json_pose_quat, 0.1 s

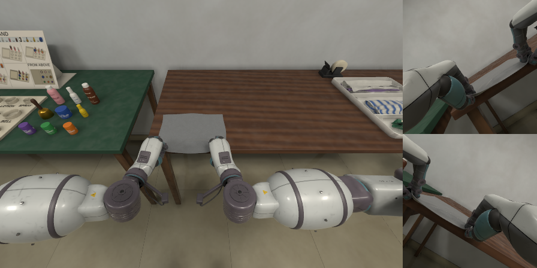R 596 -46 817, 66 9 -74, 74 7 67, 0, tips 20 46 154, 29 65 155, 5 64 156. L 598 156 818, 67 -6 -74, -74 8 -67, 0, tips 21 -45 153, 31 -61 154, 6 -59 153. Base. Head 0 49. Camera 233 0 1320, 66 0 -75, 0 -100 0
{"right": {"position": [0.596, -0.046, 0.817], "rotation": [0.231, 0.624, 0.695, 0.272], "gripper": 0.000, "thumb": [0.020, 0.046, 0.154], "index": [0.029, 0.065, 0.155], "middle": [0.005, 0.064, 0.156]}, "left": {"position": [0.598, 0.156, 0.818], "rotation": [0.243, -0.623, 0.695, -0.264], "gripper": 0.000, "thumb": [0.021, -0.045, 0.153], "index": [0.031, -0.061, 0.154], "middle": [0.006, -0.059, 0.153]}, "base": [0.000, 0.000, 0.000], "head": [0.003, 0.849]}

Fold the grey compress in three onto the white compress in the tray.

{"right": {"position": [0.596, -0.046, 0.816], "thumb": [0.022, 0.057, 0.151], "index": [0.029, 0.059, 0.153], "middle": [0.006, 0.059, 0.154]}, "left": {"position": [0.599, 0.156, 0.817], "thumb": [0.024, -0.069, 0.144], "index": [0.029, -0.045, 0.147], "middle": [0.007, -0.054, 0.151]}, "head": [0.004, 0.848]}
